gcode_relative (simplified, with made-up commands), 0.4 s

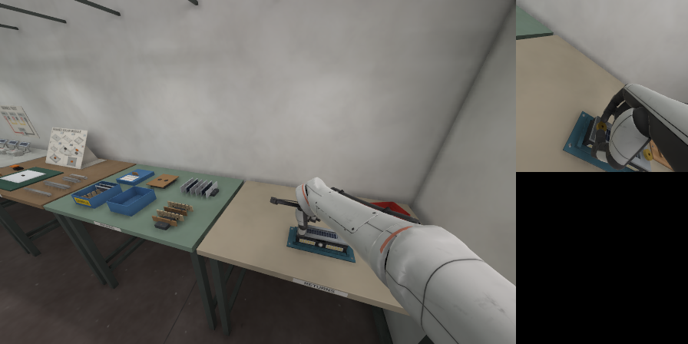R 573 75 64, 5 -1 -100, 98 -19 5, 8, tips 24 45 154, 25 85 156, 9 64 89, -14 60 80, -31 59 72. Base. Camera 31 171 576, 88 14 -45, 15 -99 0

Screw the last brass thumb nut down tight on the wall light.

G91 G1 X-1.5 Y-0.6 Z0.2 A0.0 B0.1 C-27.5 S0.0
